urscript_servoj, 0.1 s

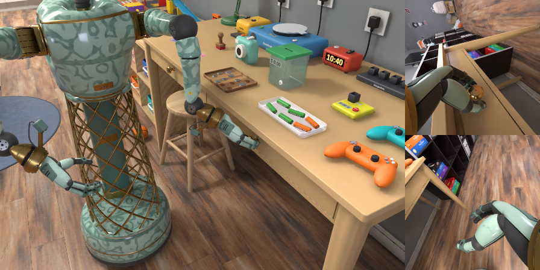R joints 110 37 17 95 52 -27 -43, 414 -113 66, -25 87 -43, 87 0 -50, 52, tips 13 7 105, 18 72 105, 3 72 105. L joints 105 5 0 99 -136 -60 108, 441 343 29, 0 82 -57, -100 0 0, 32, tips 13 -16 105, 18 -62 106, 4 -60 105. Torso joints 532. Camera 1099 -138 584, -75 37 -55, 45 89 -2
servoj([1.9252, 0.6426, 0.3024, 1.6505, 0.9130, -0.4731, -0.7504]) # right
rq_move(91) # right
set_thumb([0.013, 0.007, 0.105]) # right
set_index([0.018, 0.072, 0.105]) # right
set_middle([0.003, 0.072, 0.105]) # right
servoj([1.8262, 0.0904, -0.0049, 1.7322, -2.3681, -1.0478, 1.8884]) # left
rq_move(153) # left
set_thumb([0.013, -0.016, 0.105]) # left
set_index([0.018, -0.062, 0.106]) # left
set_middle([0.004, -0.060, 0.105]) # left
set_torso([0.532])

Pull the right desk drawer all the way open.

servoj([1.9259, 0.6435, 0.3025, 1.6521, 0.9132, -0.4722, -0.7515]) # right
rq_move(88) # right
set_middle([0.003, 0.071, 0.105]) # right
servoj([1.8259, 0.0890, -0.0040, 1.7321, -2.3665, -1.0485, 1.8881]) # left
rq_move(177) # left
set_thumb([0.013, -0.021, 0.105]) # left
set_index([0.018, -0.061, 0.106]) # left
set_middle([0.004, -0.055, 0.105]) # left
